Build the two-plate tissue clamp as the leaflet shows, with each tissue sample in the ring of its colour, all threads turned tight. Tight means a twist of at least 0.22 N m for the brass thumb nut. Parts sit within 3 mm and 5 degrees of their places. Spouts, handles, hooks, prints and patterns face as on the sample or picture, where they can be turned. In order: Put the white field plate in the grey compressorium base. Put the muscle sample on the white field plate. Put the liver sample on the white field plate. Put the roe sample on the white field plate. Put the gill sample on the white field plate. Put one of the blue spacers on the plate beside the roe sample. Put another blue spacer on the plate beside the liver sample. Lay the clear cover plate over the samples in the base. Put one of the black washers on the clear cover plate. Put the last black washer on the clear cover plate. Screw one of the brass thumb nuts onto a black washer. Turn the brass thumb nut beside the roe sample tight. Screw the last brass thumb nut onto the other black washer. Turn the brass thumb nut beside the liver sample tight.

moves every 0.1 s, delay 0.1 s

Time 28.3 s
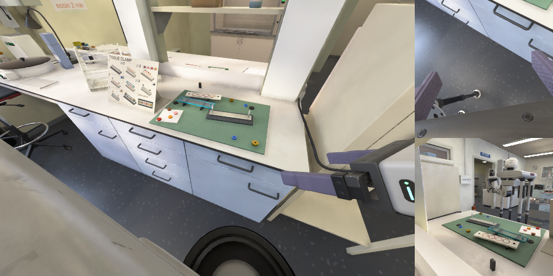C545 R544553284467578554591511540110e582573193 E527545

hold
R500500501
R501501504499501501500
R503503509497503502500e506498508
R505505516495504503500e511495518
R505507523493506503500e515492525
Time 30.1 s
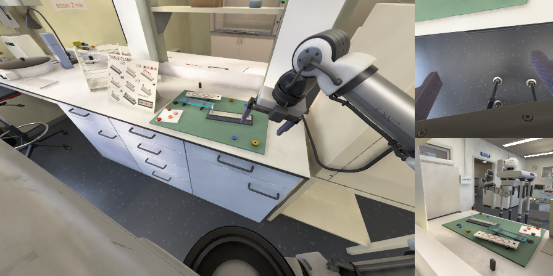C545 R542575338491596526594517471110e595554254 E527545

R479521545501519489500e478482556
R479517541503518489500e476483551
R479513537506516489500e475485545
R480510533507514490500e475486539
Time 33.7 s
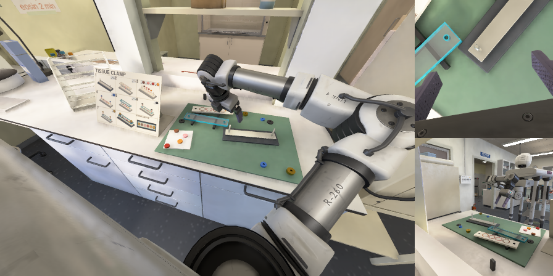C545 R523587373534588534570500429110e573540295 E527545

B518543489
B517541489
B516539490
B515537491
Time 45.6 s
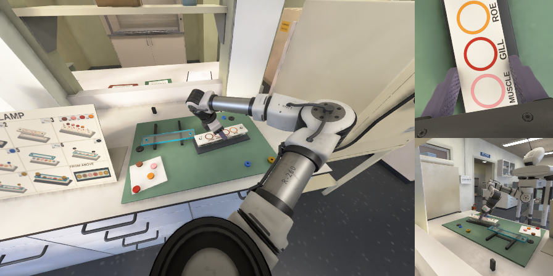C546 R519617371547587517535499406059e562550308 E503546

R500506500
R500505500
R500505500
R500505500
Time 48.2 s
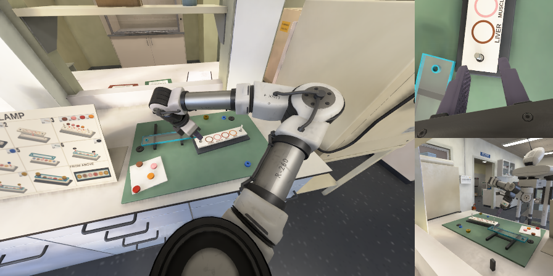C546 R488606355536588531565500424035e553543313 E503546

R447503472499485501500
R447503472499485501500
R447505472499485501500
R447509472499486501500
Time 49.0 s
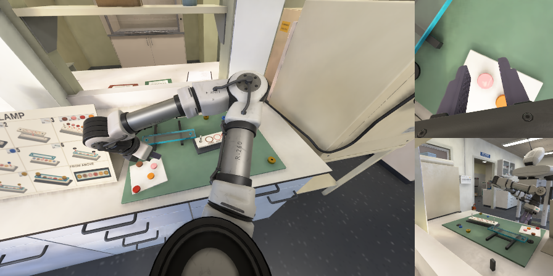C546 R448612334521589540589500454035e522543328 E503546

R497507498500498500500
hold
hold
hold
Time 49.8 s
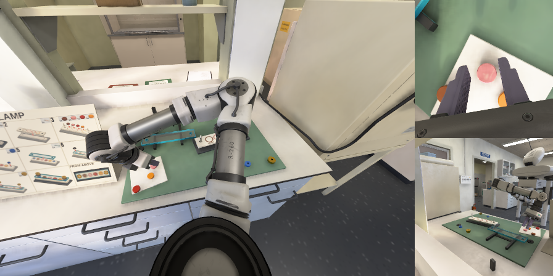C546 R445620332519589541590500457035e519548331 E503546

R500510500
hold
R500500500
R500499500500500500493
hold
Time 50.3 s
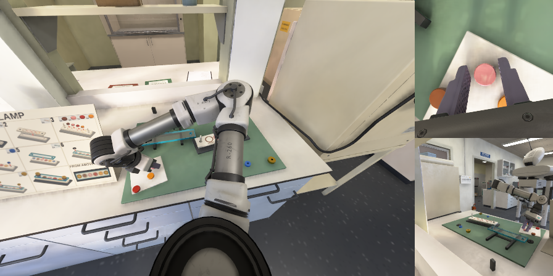C546 R445625332519589541590500457035e518550331 E503546

R500500500
hold
hold
hold
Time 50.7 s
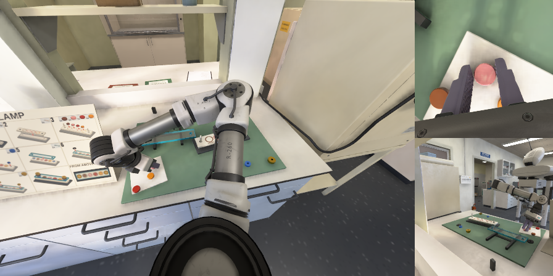C546 R445624332519589541590500457028e518550331 E503546

hold
hold
R500500500500500500497
R500500500500500500496
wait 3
R500500500500500500496
R500500500500500500509
hold
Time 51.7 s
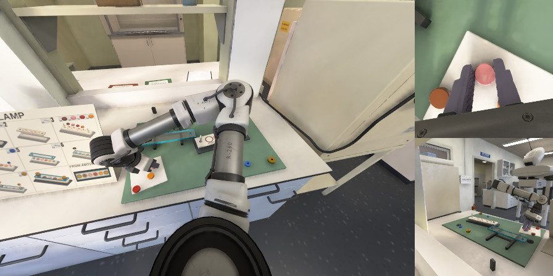C546 R445624332519589541590500457025e518550331 E503546

R500500500500500500497
hold
hold
R500500500500500500509
R500500500500500500509
hold
R500500500500500500497
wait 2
R500500500500500500509
hold
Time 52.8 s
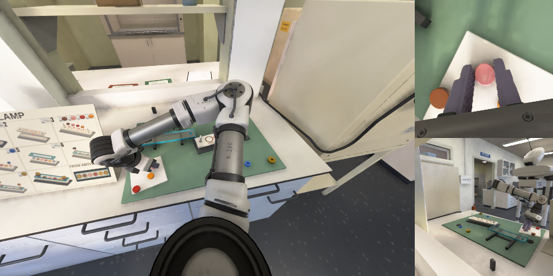C546 R445624332519589541590500457025e518550331 E503546

R500500500500500500497
R500500500500500500496
R500500500500500500509
R500500500500500500509
R500500500500500500509
R501493501500500500497
R504482502500501500509
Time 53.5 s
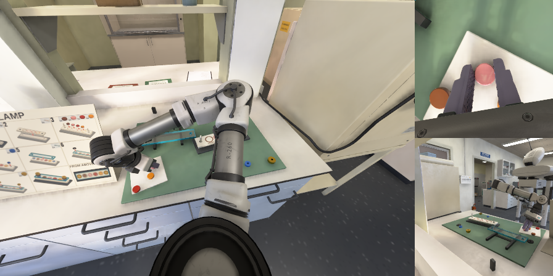C546 R445624332519589541590500457025e518550331 E503546

R514473508500502500509
R528470516500503500509
R540473522500504500509
R547480525500504500500
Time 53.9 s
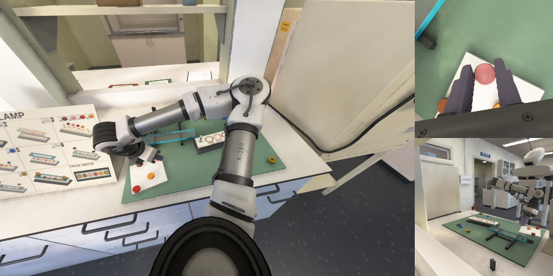C546 R453614336520589540589500455025e526545328 E503546

R549485527500505500500
R550489528500505500500
R549490528500505500500
R549491528500505500509e540505474
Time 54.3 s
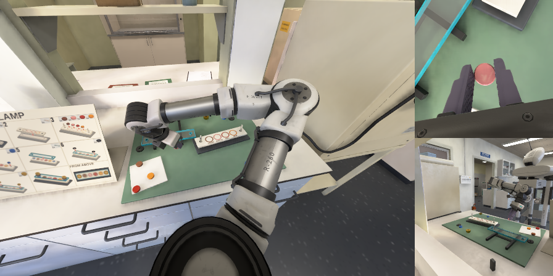C546 R472608347522590538586500449025e546544318 E503546

R550491527500505499500e535506475
R550491527500505499500
R550492527501505500500
R550494527501505500500
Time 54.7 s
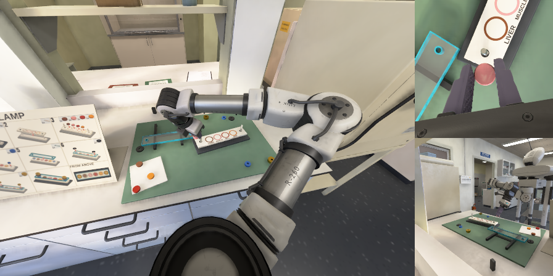C546 R489605357525590536583500444025e561546308 E503546

R548504526500505500500
R544517525500505499500
R534527519500504499500
R520531511
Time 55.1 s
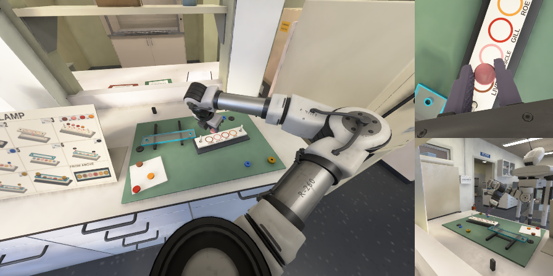C546 R510608368528590535578500438025e569549300 E503546

R508525504501501500500
R501514501
R500504499
hold
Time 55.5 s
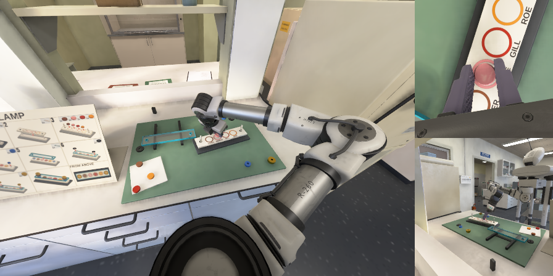C546 R514616370528589535577500437025e572554299 E503546

hold
R499504500
R499508500500500500510
R499508500500500500509
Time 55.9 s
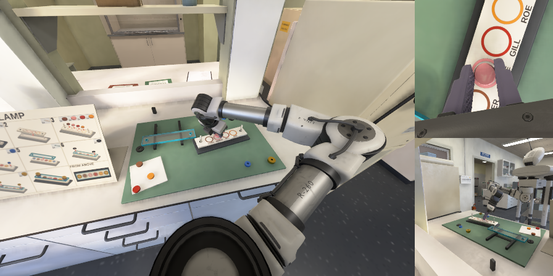C546 R514617370528589535577500437025e572554299 E503546

R500503500
hold
hold
hold
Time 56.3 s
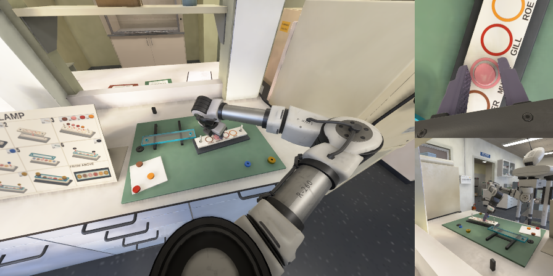C546 R514618370528589535577500437034e572555300 E503546

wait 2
R497486499500498500500
R491471496500495500500
R475465490500490500500
R459472483500487500500
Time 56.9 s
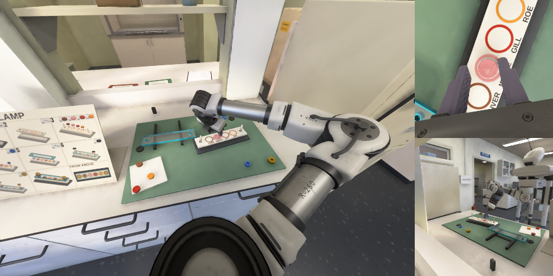C546 R511611369527589536580500440034e571553299 E503546

R447483479500484500500
R443493478500482500500
R441499477499481500500
R440502476500480500500
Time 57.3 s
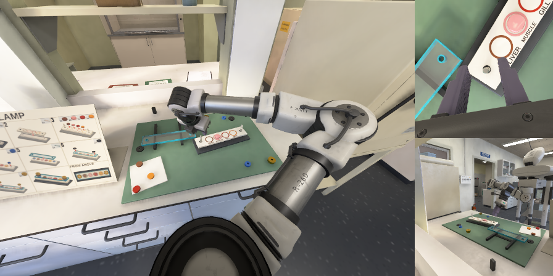C546 R491605361518589541592500460034e566548303 E503546

R440503476500480500500
R441503476500479501500
R441502476500480501500
R441502476500480500500
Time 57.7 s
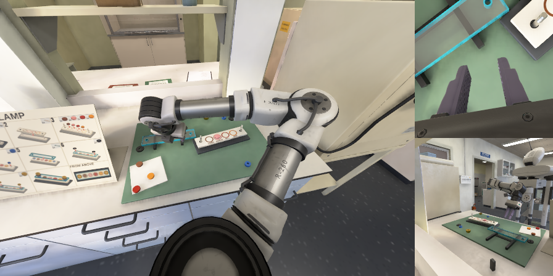C546 R467606351506589545599500487034e555547313 E503546

R441503476500480500500e460506527
R441504476500481500500e459523532
R442509476500482501500e456525530
R445514477499483501500
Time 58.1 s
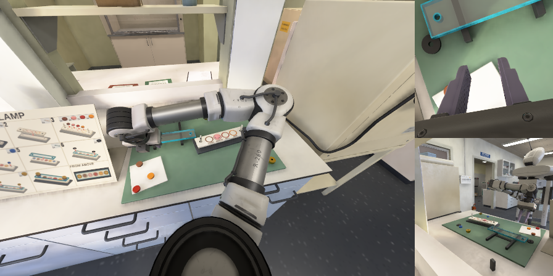C546 R443607341494589545599500514034e539550325 E503546

R459521482500487500500
R474525489500491500500
R489519495500495500500
hold
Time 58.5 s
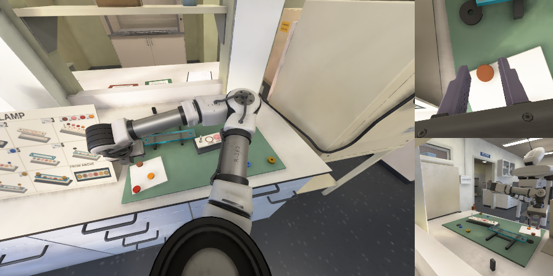C546 R428616335487589543595500530034e524555332 E503546

R500501500
R500500500500500501500
hold
hold
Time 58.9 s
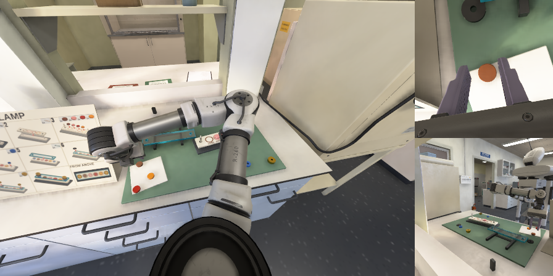C546 R428617335486589543595500531034e523557332 E503546

R500508500
R500517500
R500520500
R500516500
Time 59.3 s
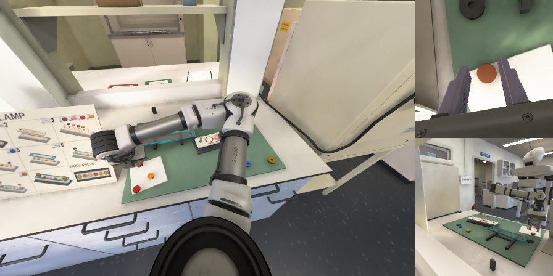C546 R428621335486589543595500531034e523558333 E503546

R500509500
hold
hold
R500500500500500500494
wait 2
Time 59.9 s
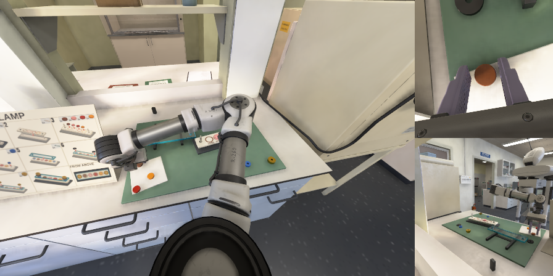C546 R428624335486589543595500531034e523560333 E503546

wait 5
R500500500500500500497
hold
hold
hold
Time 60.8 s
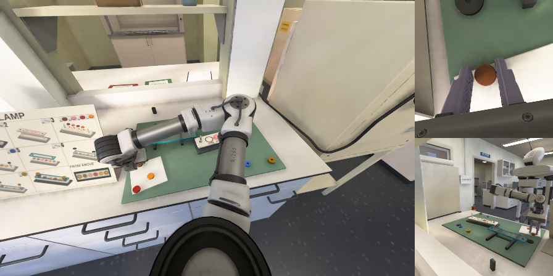C546 R428624335486589543595500531028e523560333 E503546

hold
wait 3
R502487501500502500500
R507474503500504500500
R520464508500509500500
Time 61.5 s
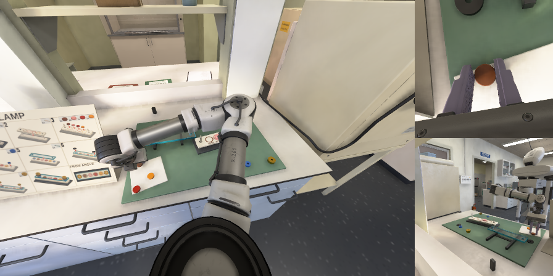C546 R428623335486589543595500530025e523560333 E503546

R535465515500514500500
R547472520500517500500
R552481523500518500500
R555489523500519499500
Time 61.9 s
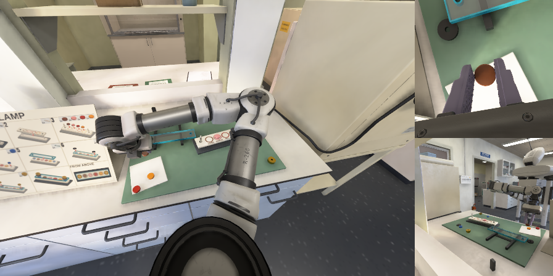C546 R440610340493589545599501514025e534553328 E503546

R556492523500520499500
R556493523500520499500
R556493523500521500500
R556493523500521500500
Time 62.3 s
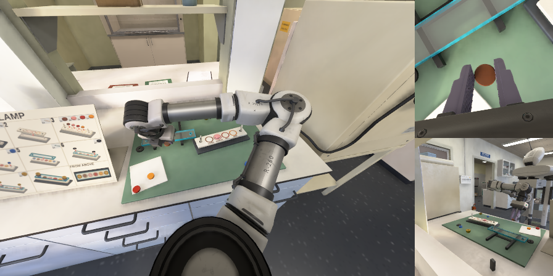C546 R462606349506589545599500487025e549551319 E503546

R556493524500520500500
R556496523500519499500e526503478
R556500523500519499500
R552512521500519500500
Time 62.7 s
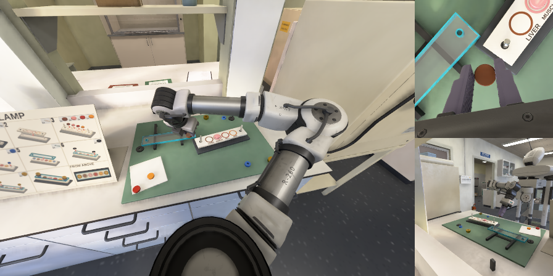C546 R485603359518589541592500460025e561551310 E503546

R546523519500517500500
R530532512500513499500
R515532506500509499500
R504521502500505500500
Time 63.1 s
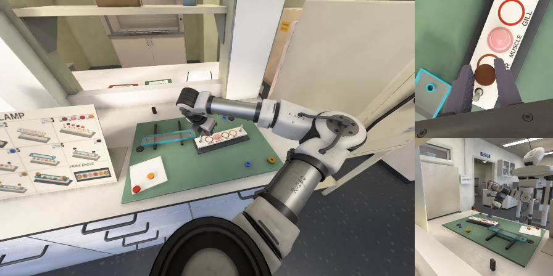C546 R503611366527589536580500440025e568556305 E503546

hold
hold
R500500499
hold
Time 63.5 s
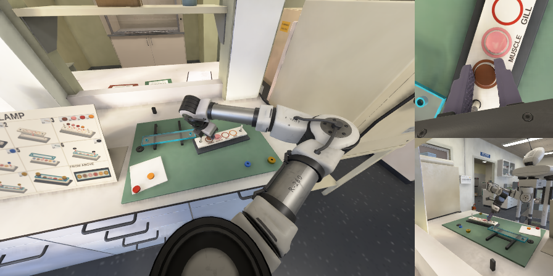C546 R504616366528589534577500436025e568558306 E503546

R500502500
R499506500
R499507500500500500509
hold
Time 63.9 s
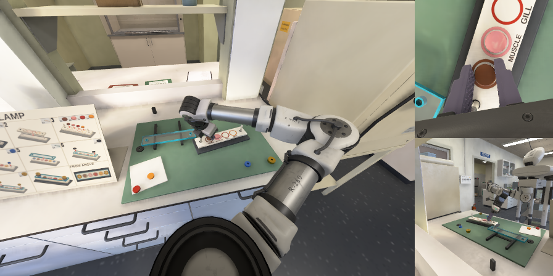C546 R504617366528589534577500437025e568558306 E503546

hold
hold
hold
hold
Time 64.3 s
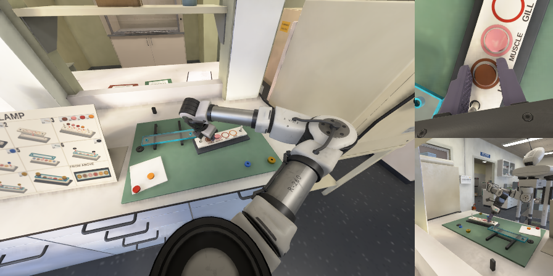C546 R504618366528589534577500437031e568559306 E503546

hold
hold
R499487499
R496472497500499500500
R485462489501498500500
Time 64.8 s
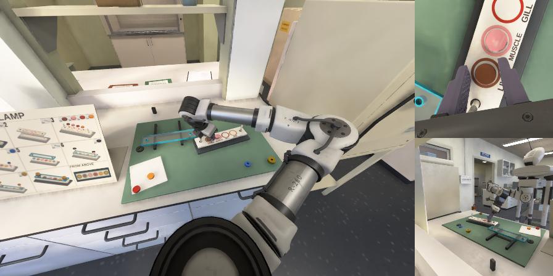C546 R503615366528589535577500437034e568558306 E503546

R472465479500497500500
R460477470500496500500
R454491465500496500500
R453501463500496500500
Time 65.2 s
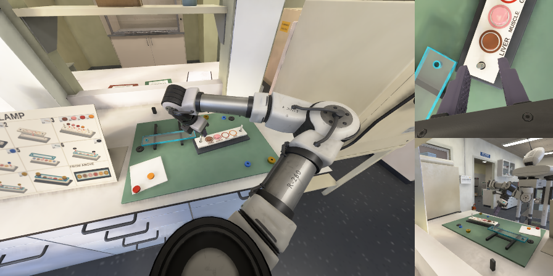C546 R492604357527589536580500440034e563551307 E503546

R453506463499496500500
R452508464499496500500
R452509463500496500500e458497528
R452510463500496500500
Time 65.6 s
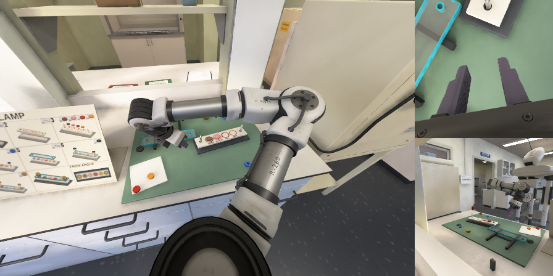C546 R473606342525589538583500445034e550547317 E503546

R453510463499496500500
R453512464499496500500
R455515465500496501500
R464519472500497501500
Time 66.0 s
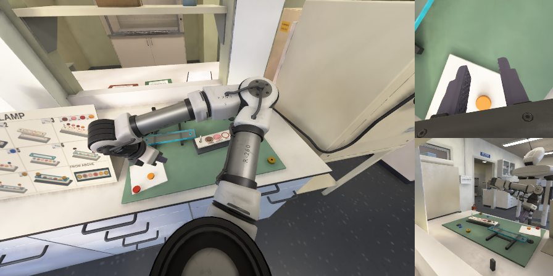C546 R454610327523589539586499449034e530546327 E503546

R476521481
R489515491499499500500
R496506497
hold
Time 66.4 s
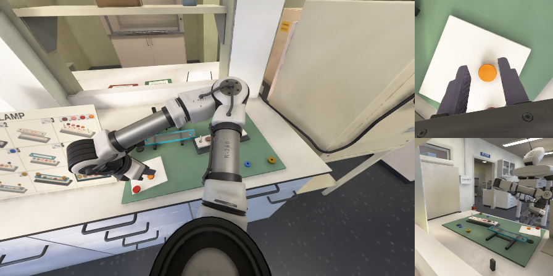C546 R446617321522589539587500451034e515548331 E503546

R500500500
hold
R501505500
R501513500
R500519500
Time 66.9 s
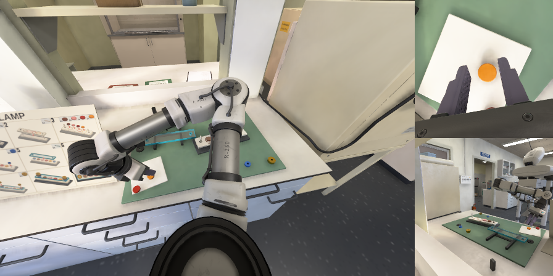C546 R446618321522589539587500451034e515548332 E503546

R500518500
R500512500
R500506499
hold
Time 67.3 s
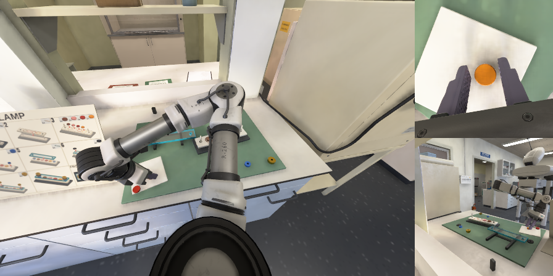C546 R446624321522589539587500451034e514551333 E503546

R500500500
R500499500500500500494
hold
R500500500
hold
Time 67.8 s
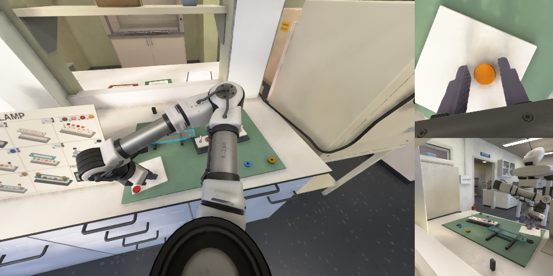C546 R446624320522589539587500451034e513551333 E503546

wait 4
R500500500500500500497
R500500500500500500496
hold
hold
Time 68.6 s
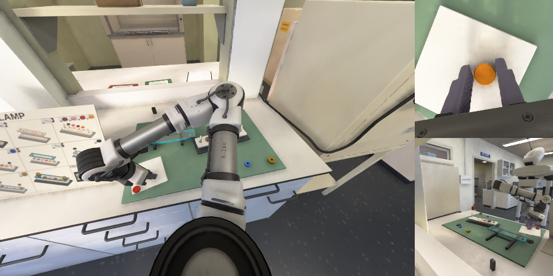C546 R446625320522589539587500451026e513551333 E503546

hold
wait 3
R505489504
R512478508
R526474517500501500500e539491488
